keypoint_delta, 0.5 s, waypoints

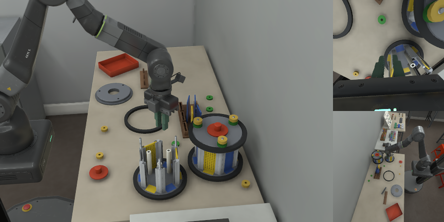R -30 744 943, 0 100 -1, 75 0 -67, 18. Base. Camera 903, -1 59 81, 100 2 0

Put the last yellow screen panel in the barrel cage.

R588512620494499480512499520 B500500500
